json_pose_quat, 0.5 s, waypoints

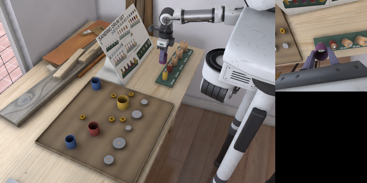R 565 -300 159, 0 0 -100, 10 -99 0, 40. Base. Camera 195 713 952, 32 -63 -70, -89 -46 1
{"arm": {"position": [0.565, -0.300, 0.159], "rotation": [0.002, -0.999, -0.051, 0.002], "gripper": 0.040}, "base": [0.000, 0.000, 0.000]}

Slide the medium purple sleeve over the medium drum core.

{"arm": {"position": [0.544, -0.435, 0.134], "rotation": [0.000, -0.999, -0.051, 0.002], "gripper": 0.038}}
